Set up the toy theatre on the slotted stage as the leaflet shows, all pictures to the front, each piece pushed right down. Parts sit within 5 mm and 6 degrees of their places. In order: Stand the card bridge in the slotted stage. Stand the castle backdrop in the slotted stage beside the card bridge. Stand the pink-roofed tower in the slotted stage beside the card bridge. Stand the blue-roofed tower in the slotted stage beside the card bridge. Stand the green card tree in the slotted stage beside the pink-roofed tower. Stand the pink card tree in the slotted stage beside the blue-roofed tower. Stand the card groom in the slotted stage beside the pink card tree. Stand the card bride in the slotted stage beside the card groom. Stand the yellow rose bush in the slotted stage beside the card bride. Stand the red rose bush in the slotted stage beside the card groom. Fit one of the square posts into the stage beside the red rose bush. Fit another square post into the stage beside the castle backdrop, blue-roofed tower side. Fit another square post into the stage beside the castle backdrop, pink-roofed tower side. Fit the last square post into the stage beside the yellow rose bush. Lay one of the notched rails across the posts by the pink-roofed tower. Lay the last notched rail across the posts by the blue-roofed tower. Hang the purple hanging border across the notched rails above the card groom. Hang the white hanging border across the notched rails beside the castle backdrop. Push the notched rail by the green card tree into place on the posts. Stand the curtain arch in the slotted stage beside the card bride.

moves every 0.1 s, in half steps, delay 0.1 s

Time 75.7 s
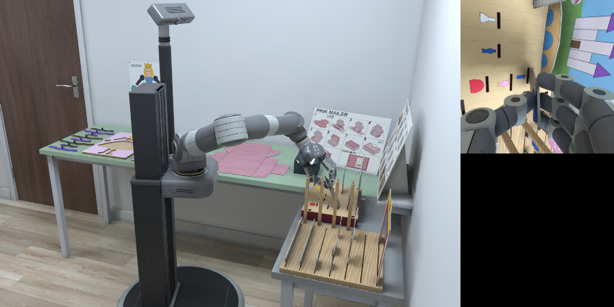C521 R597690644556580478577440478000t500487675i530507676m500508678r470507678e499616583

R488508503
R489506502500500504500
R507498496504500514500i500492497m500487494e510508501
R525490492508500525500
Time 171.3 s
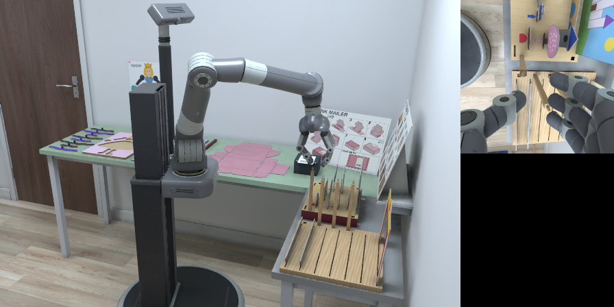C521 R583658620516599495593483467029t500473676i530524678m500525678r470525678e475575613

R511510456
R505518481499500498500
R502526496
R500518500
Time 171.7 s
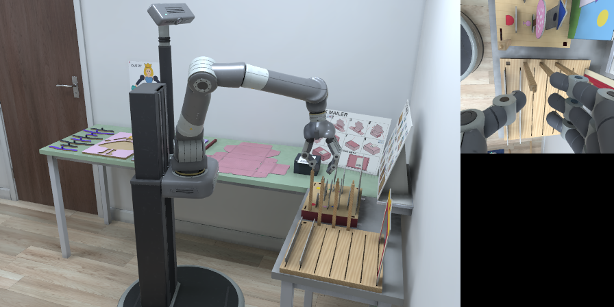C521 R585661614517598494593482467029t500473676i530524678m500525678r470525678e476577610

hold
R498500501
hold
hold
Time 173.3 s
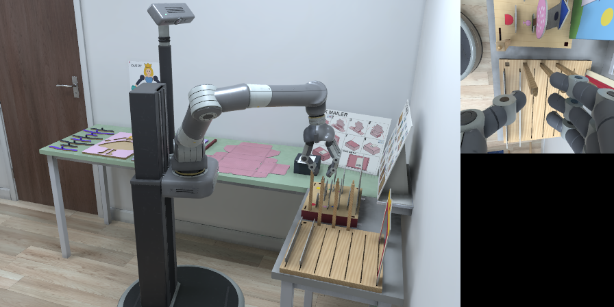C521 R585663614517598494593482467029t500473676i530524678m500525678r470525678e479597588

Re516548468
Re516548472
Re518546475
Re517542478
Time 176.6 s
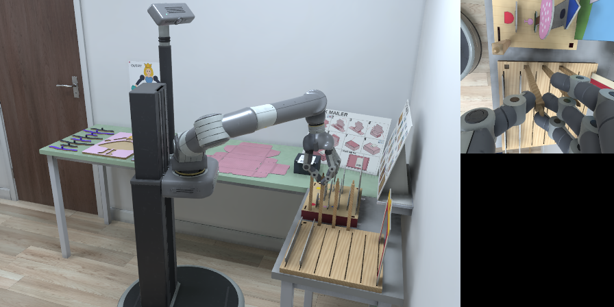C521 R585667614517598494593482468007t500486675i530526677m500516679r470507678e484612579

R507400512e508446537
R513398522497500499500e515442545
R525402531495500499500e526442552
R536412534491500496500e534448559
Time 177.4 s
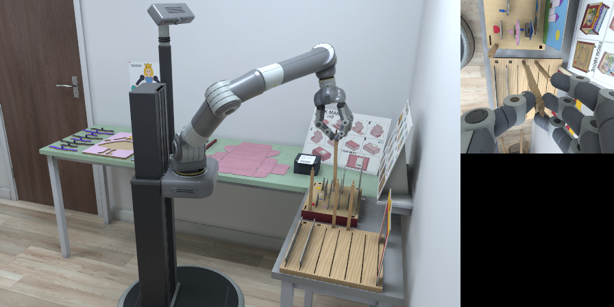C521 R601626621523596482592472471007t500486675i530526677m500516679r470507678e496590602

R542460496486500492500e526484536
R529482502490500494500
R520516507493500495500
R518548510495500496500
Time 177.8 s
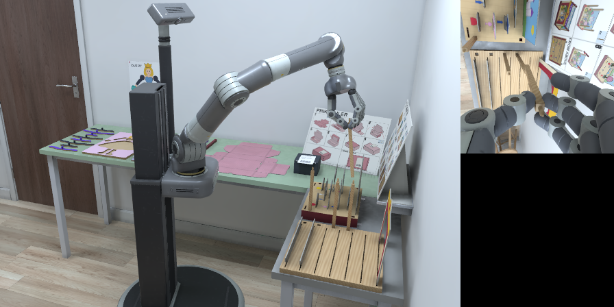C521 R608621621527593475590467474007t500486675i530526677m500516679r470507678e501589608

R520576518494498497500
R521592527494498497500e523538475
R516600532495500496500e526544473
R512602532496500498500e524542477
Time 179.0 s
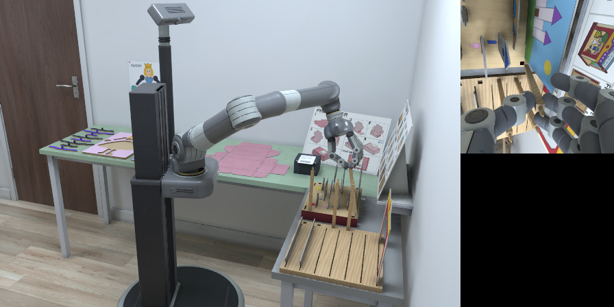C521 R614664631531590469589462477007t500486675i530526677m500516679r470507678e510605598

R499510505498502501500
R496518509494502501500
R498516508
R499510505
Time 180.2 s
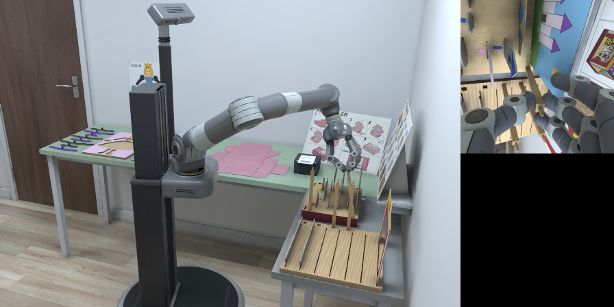C521 R613668632527592472590466474007t500486675i530526677m500516679r470507678e512608598

R520496458522502510500e506524487
R519500457519502509500e508522490
R518504459519502509500e510522494
R516506465517500509500e511520496
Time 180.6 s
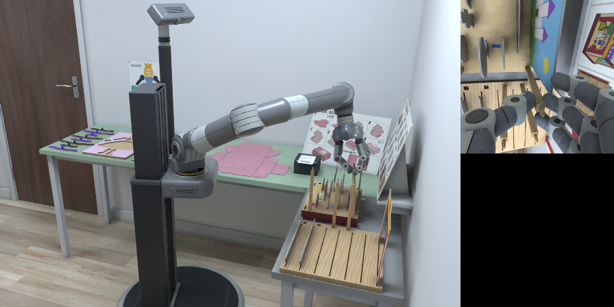C521 R618666624519597487592478468007t500487675i530526677m500516678r470507678e514613596

R509506481509500504500
hold
hold
hold
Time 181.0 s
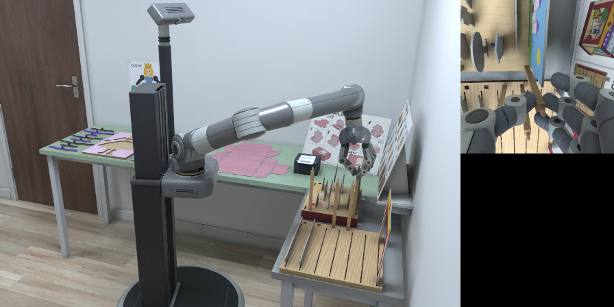C521 R619667620516598493592482466007t500487675i530526677m500516678r470507678e515614595

R500512500
R500520500
R500524500
R500528500499498503500
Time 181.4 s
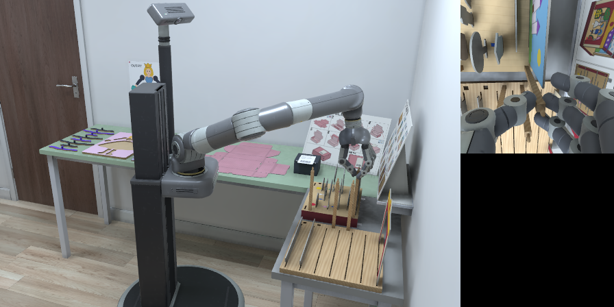C521 R619669620517598493592482467006t500487675i530526677m500517678r470507678e515615595

R500530500
R500528500
R500528500
R500526500
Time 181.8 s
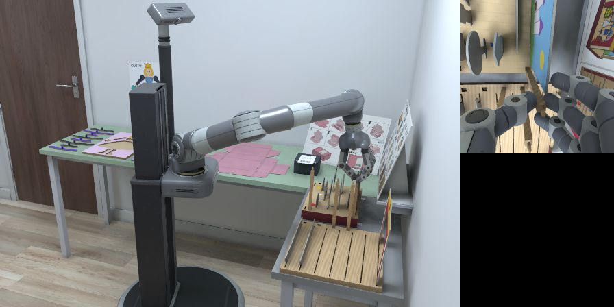C521 R619673620516598493593483467006t500488675i530526677m500517679r470507678e515617594

R500520500
hold
hold
hold
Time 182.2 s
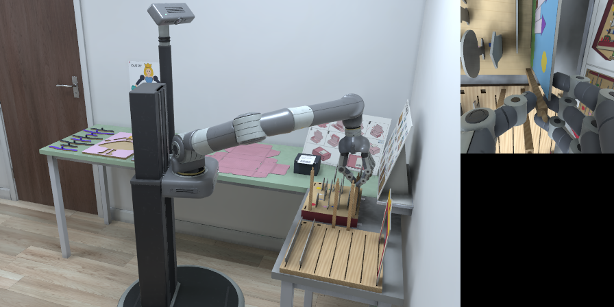C521 R619676620516599493593483467007t500488675i530526677m500517679r470507678e515618593

Rt500491500i500509501m500506500
Rt500493498m500505499
Rt500493498i500509501m500505499
Rt500490499i500508500m500506499
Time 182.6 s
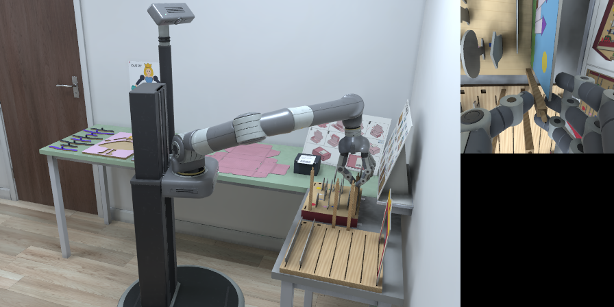C521 R619676620516599493593483467017t500482673i530534678m500521678r470507678e515618593

Rt500491502i500507500m500507501
Rt500494503m500506501
hold
hold
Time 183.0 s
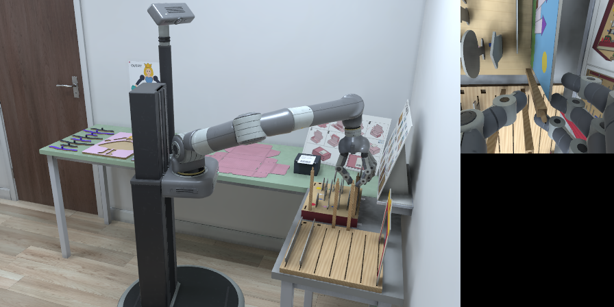C521 R619676620516599493593483467032t500473676i530540678m500528678r470507678e515618593

hold
R500482500i500484500m500497500r500518500e499498503
R500462500
R500448500
R498444501
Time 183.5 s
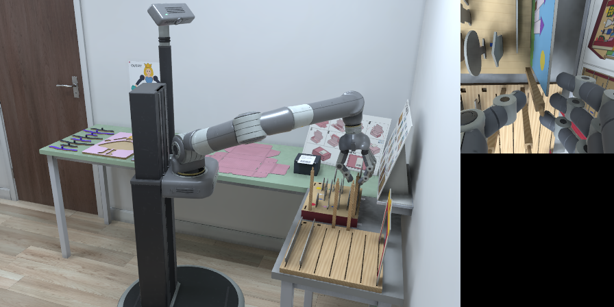C521 R619670620516599493593483467030t500473676i530528678m500526678r470521678e515615595

R491458496i500499500
R482474490
R460484479e460494472
R440488468502500499500
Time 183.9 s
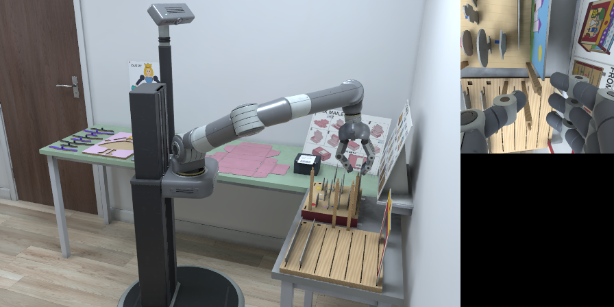C521 R616662619516598493593483468029t500473676i530525678m500525678r470525678e510611594

R427490462
R428490464
R445494474e446498471
R467500483503500501500
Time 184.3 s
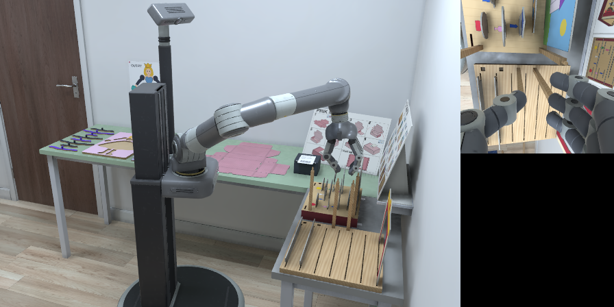C521 R601660611517598493593482467029t500473676i530525678m500525678r470525678e495609585

R485514490
R495522499
R500516500
R500506500
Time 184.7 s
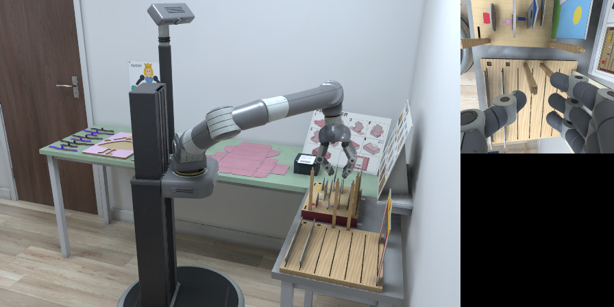C521 R598663609517598495593482467029t500473676i530525678m500525678r470525678e493611583

hold
hold
R500510500t500504500i500495500m500495500r500495500
R500524500500502500500t500505500m500494500r500494500
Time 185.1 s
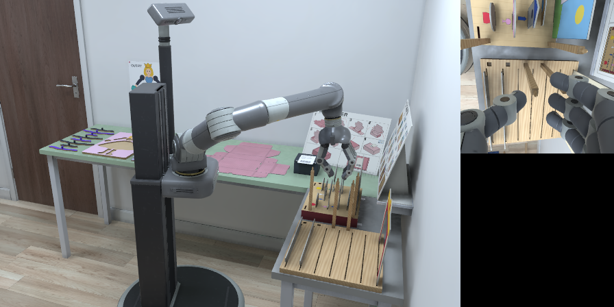C521 R598664609517598495593482467027t500474676i530524678m500524678r470524678e493611583

R500536500t500505500i500494500m500494500
R500542500t500505500i500494500m500494500r500494500e502524487
R500536500497502499500t500505500i500494500m500494500r500494500e503522489
R500524500t500505500i500494500m500494500r500494500
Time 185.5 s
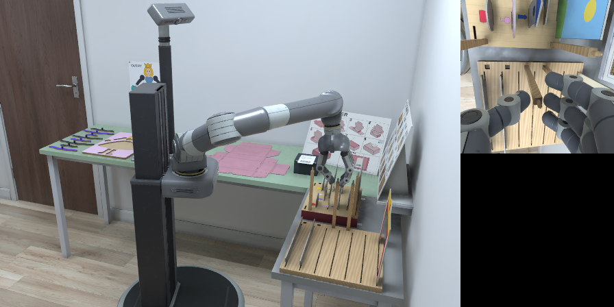C521 R598672609517598494592482466014t500480676i530517678m500517679r470517678e494616581

R499512503500500500500t500505500i500494500m500494500r500494500
R500504500t500501500i500494500m500499500r500494500
Ri500494500m500499499r500494500
Rt500504498i500498499m500495498r500498499
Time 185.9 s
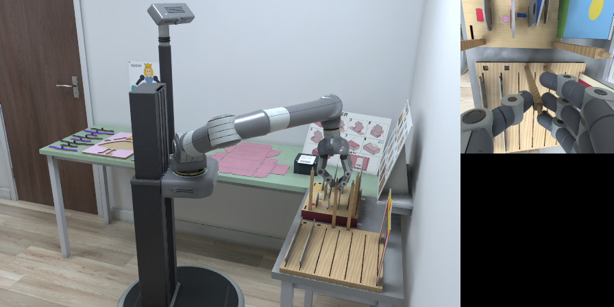C521 R598674609517598494592482466010t500482676i530509679m500515679r470509679e494617580

Rt500512496i500498498m500490496r500505499
Rt500516495m500489496
Rm500489495r500505499
Rt500512496m500487495r500506500
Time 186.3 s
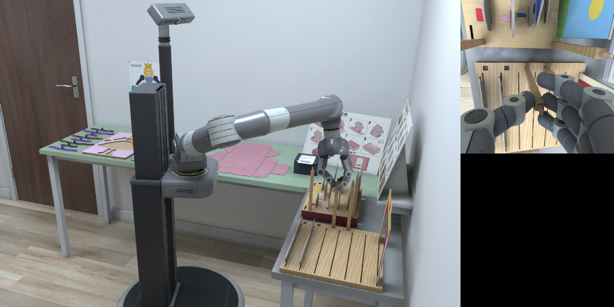C521 R598674609517598494592482466007t500487675i530508677m500517679r470514677e494617580

Rt500510496m500485494r500506500
Rr500507500
Rr500508500
Rr500508501
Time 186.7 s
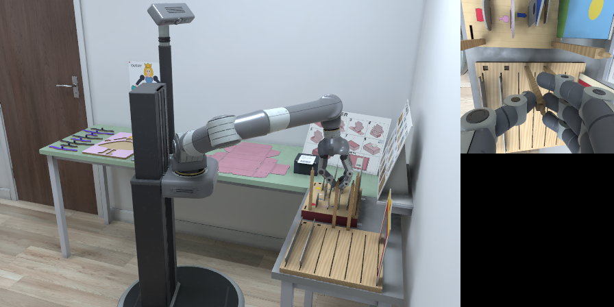C521 R598674609517598494592482466007t500487676i530508677m500517679r470521677e494617580

hold
hold
R500480500
R500458500
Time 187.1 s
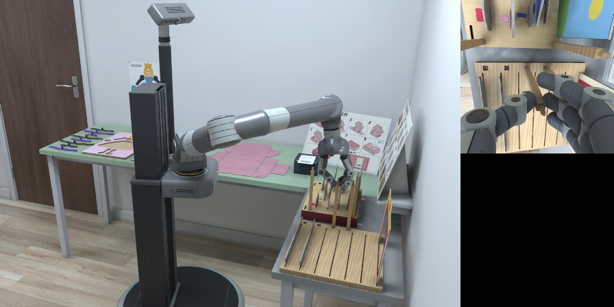C521 R598672609517598494592482466007t500487676i530508677m500517679r470527678e494616581

R498432501
R500412500e499458526
R504398502e506454534
R509394507e511448542
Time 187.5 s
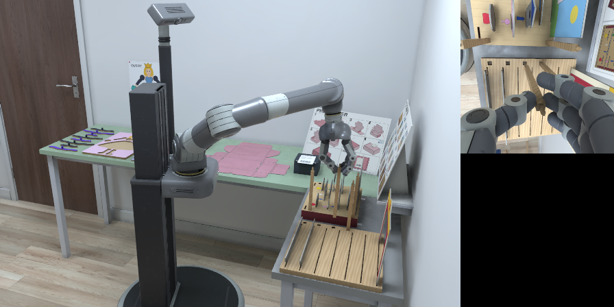C521 R598654609517598494592482466007t500487676i530508677m500517679r470527678e494606587

R517394513e520446553
R524398516e528450560
R530402524497500499500e537456567
R537408532e546462575
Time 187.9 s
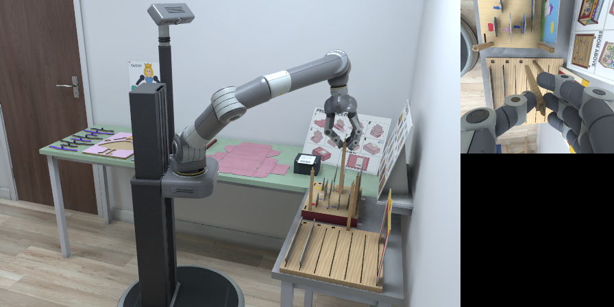C521 R604628614517598493592482466007t500487676i530508677m500517679r470527678e500595600

R544416544496500498500e555468582
R547426553494500497500e558476587
R544436567494500497500e557482589
R542446580493500495500e554488591
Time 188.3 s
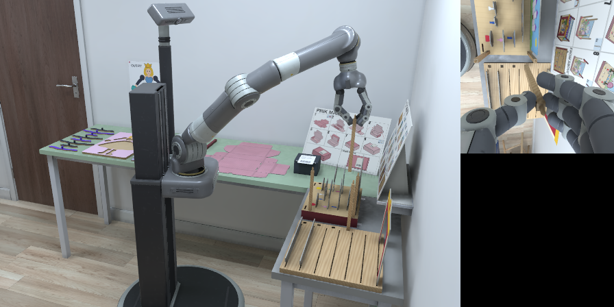C521 R613614625518598491592480467007t500487676i530508677m500517679r470527678e513590619

R540458588490498494500e547494588
R538472596487498494500
R537486599487498494500
R536496602486498492500
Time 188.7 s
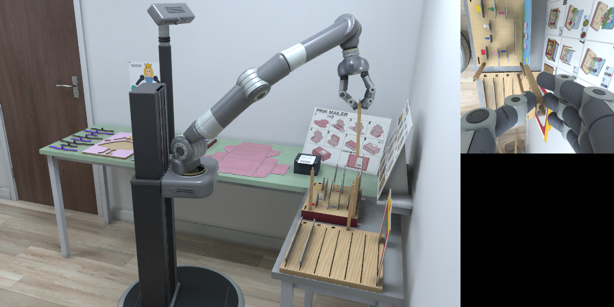C521 R622607648523596482591473470007t500487676i530508677m500517679r470527678e522589639

R536506602486498492500
R535512600486498492500
R535520600489498493500e536526577
R534526601491500493500e536534581
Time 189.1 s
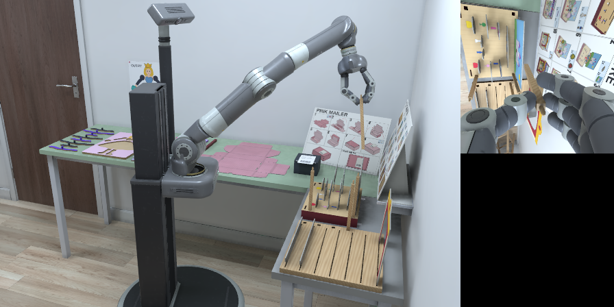C521 R630610671528592473590465474007t500487676i530508677m500517679r470527678e529593657

R532536597493500495500
R527542593494498497500
R522544585496498498500
R517546573496500498500
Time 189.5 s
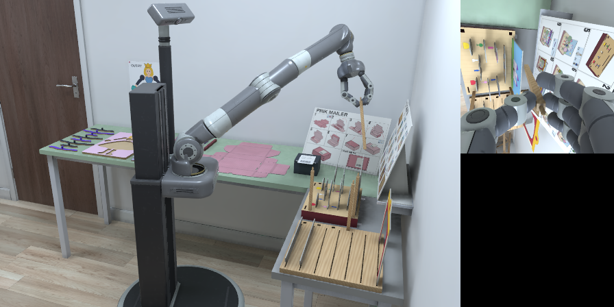C521 R636620691530591469590463476007t500487676i530508677m500517679r470527678e535602675

R511544551
R505544527
R502560508
R500578500e513502416
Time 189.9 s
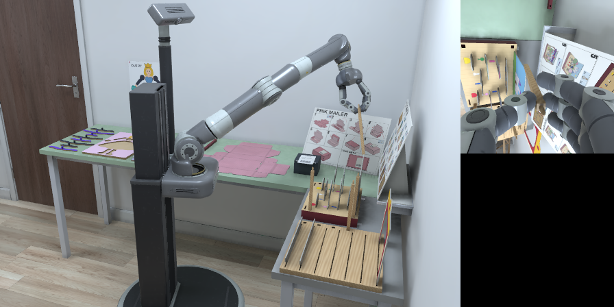C521 R637632696530590468589462476007t500487676i530508677m500517679r470527678e536603673

R500596500e519516417
R500602500e518526432
R500600500e517532446
R500592500e516532456
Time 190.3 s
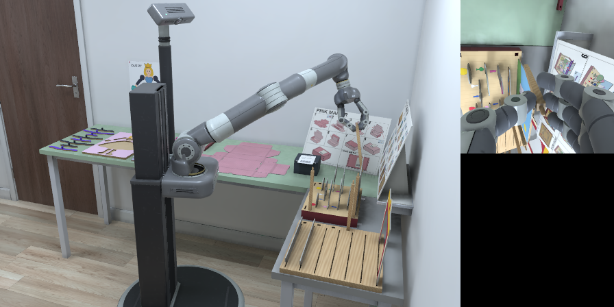C521 R637655697530590468589462476007t500487676i530508677m500517679r470527678e541609657

R499572498e514526469
R497548499e508520479
R498522501
R500508500
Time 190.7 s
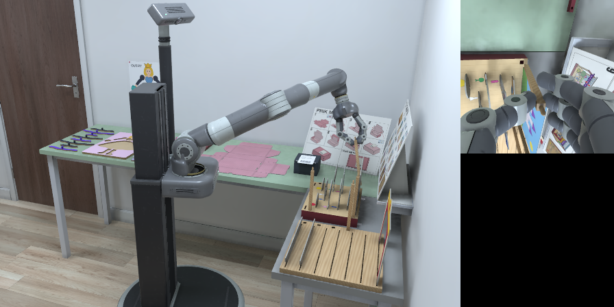C521 R637664697530590469589462476007t500487676i530508677m500517679r470527678e543613653

hold
hold
R496508505497500499500
R493518509494500497500
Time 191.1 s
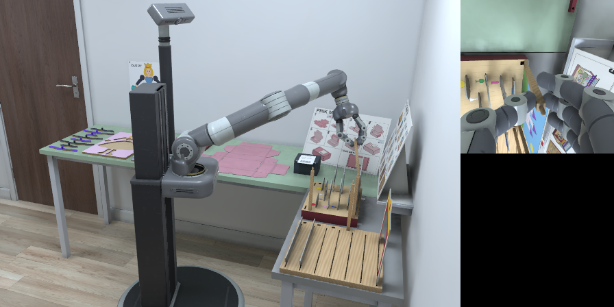C521 R637665697530590468589462476007t500487676i530508677m500517679r470527678e543613653

R496516509
R499510505
R496506505
R493506509
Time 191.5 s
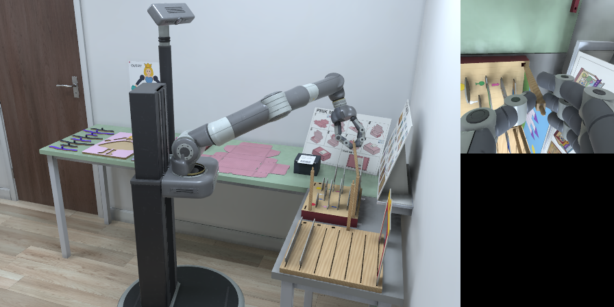C521 R636668698531589466589460477007t500487676i530508677m500517679r470527678e543614653

R494504513
R496502509
R503500494505502504500
R510496478513504506500
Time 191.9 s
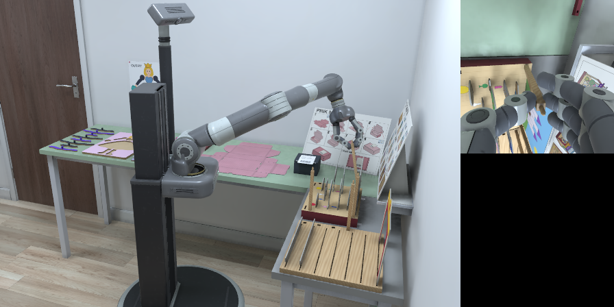C521 R635668700530590467589461476007t500487676i530508677m500517679r470527678e543614654

R516494465518504508500
R518494459522502510500
R520496458522502510500
R521498460521500508500
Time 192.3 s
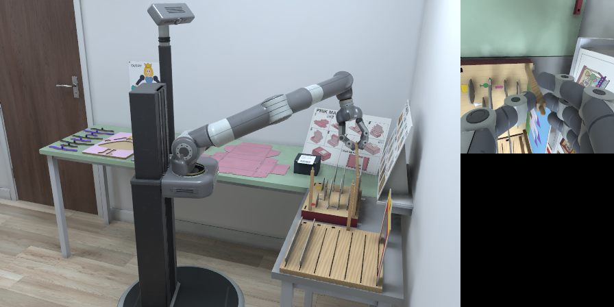C521 R639667691522596483591473468007t500487676i530508677m500517679r470527678e544616648

R519502461519500509500e507522477
R516504465517500509500e510524485
R511506480e505514493
R503506494503500501500
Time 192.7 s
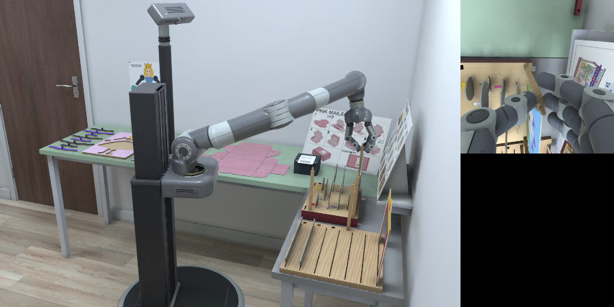C521 R642667685518598492592481466007t500487675i530508677m500517679r470527678e545620644

hold
hold
R501514502
R499522503498502501500
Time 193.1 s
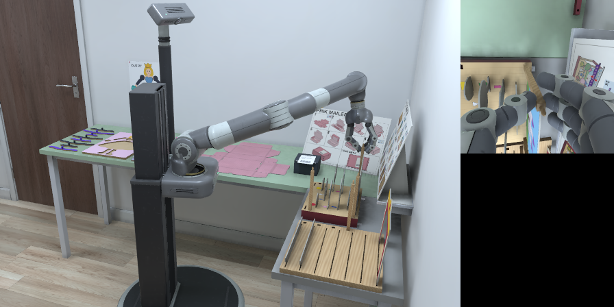C521 R642667685518598493592480466006t500488675i530508677m500517679r470527678e545620644

R499528503
R501530502
R501524502500502500500
R500522500
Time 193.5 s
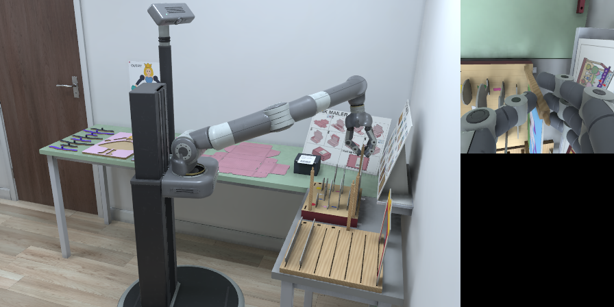C521 R642672685518598492592481465006t500488675i530508677m500518679r470527678e546622643

R500524500
R500522500
R500514500500502500500
hold
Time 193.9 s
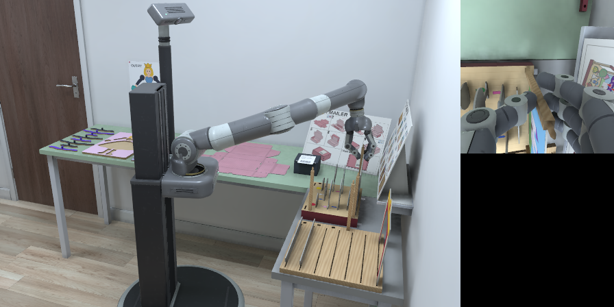C521 R642676685517598492591481464006t500488675i530508677m500518679r470527678e546624641

hold
hold
Rt500507498m500488496r500506500
Rt500502499m500496499r500502500
Rt500499500i500501500m500501500r500499500
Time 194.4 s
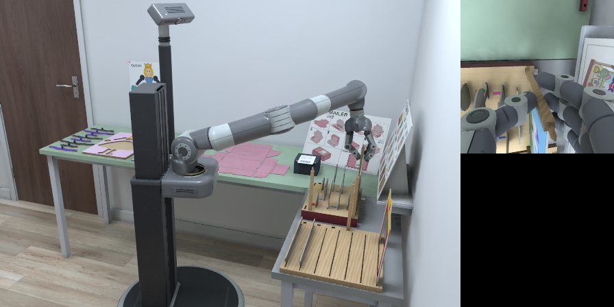C521 R642676685517598492591481464009t500487675i530508677m500519680r470529678e546624641

Rt500498500i500503500m500502500r500499500
Rr500498500
Rr500497500
R500496500r500495500
R502482499500498500500r500494500
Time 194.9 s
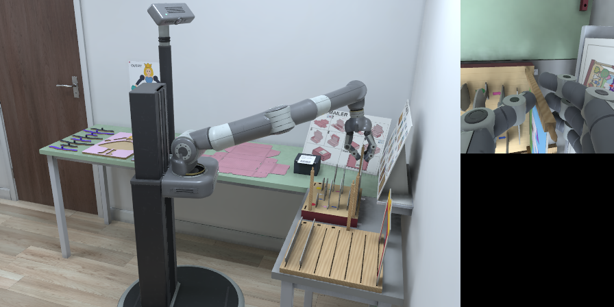C521 R642676685517598492591481464011t500486675i530510677m500520680r470527678e546624642

R504466500501496502500r500493500
R503452498502496503500r500493500
R505446497502498503500
R505452497504498502500
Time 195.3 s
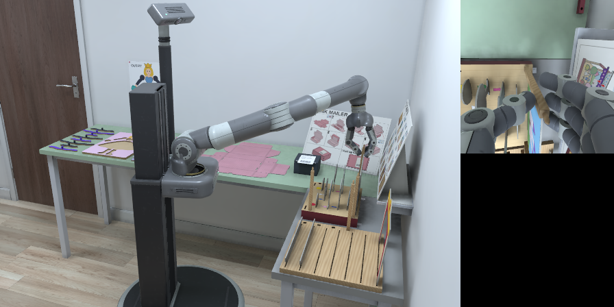C521 R643666685516599494592483466012t500486675i530511677m500520680r470518678e545620648

R504464500
R502482499500498500500t500499500i500501500
R500494500t500496500i500505501m500498499
Rt500495500i500506501
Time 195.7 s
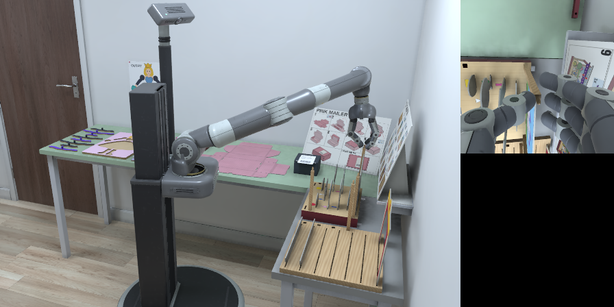C521 R644661685515599495593484467012t500485675i530512677m500520679r470517678e545618651

Rm500498499
hold
hold
R503502498
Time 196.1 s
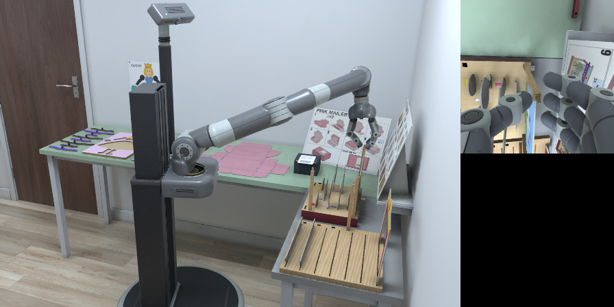C521 R644661684515599495593484467014t500481675i530517678m500518678r470517678e545618651

R506504499
R504504500
hold
hold
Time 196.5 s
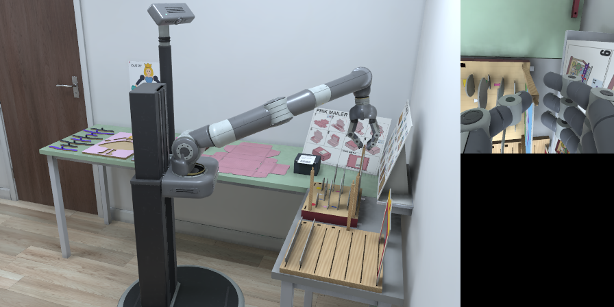C521 R645662684515599495593484467014t500481675i530517678m500518678r470517678e546619652

R499500498t500503501i500497501m500495500r500496500
R501502497t500504501i500496501m500494500r500495500
R502504499t500504500i500495500m500494500r500495500
R500504500t500505500i500494500m500494500r500495500
R498504501t500499500i500494500m500494500r500495500
